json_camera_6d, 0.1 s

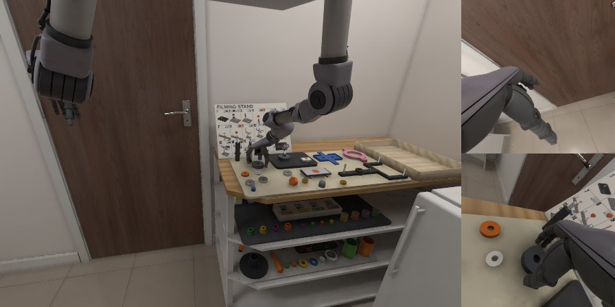R 130 45 1038, -1 92 38, -83 -22 52, 72, tips 15 3 124, 24 91 125, 5 90 125, -11 40 66, -27 37 60. L -600 -131 818, -1 92 38, 44 35 -83, 96, tips 15 12 123, 26 -105 124, 5 -106 125, -16 -106 122, -40 -102 103. Base. Camera 471, 1 -92 -38
{"right": {"position": [0.130, 0.045, 1.038], "rotation": [-0.561, 0.313, -0.767, -0.828, -0.221, 0.516], "gripper": 0.072, "thumb": [0.015, 0.003, 0.124], "index": [0.024, 0.091, 0.125], "middle": [0.005, 0.090, 0.125], "ring": [-0.011, 0.040, 0.066], "little": [-0.027, 0.037, 0.060]}, "left": {"position": [-0.600, -0.131, 0.818], "rotation": [0.896, -0.164, 0.413, 0.444, 0.348, -0.825], "gripper": 0.096, "thumb": [0.015, 0.012, 0.123], "index": [0.026, -0.105, 0.124], "middle": [0.005, -0.106, 0.125], "ring": [-0.016, -0.106, 0.122], "little": [-0.040, -0.102, 0.103]}, "base": [0.000, 0.000, 0.000]}

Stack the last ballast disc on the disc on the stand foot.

{"right": {"position": [0.131, 0.049, 1.040], "rotation": [-0.561, 0.314, -0.766, -0.828, -0.221, 0.516], "gripper": 0.072, "thumb": [0.015, 0.003, 0.124], "index": [0.024, 0.091, 0.125], "middle": [0.005, 0.091, 0.125], "ring": [-0.012, 0.040, 0.065], "little": [-0.027, 0.038, 0.059]}, "left": {"position": [-0.600, -0.131, 0.818], "rotation": [0.896, -0.164, 0.413, 0.444, 0.348, -0.825], "gripper": 0.096, "thumb": [0.015, 0.012, 0.123], "index": [0.026, -0.105, 0.124], "middle": [0.005, -0.106, 0.125], "ring": [-0.016, -0.106, 0.122], "little": [-0.040, -0.102, 0.103]}, "base": [0.000, 0.000, 0.000]}
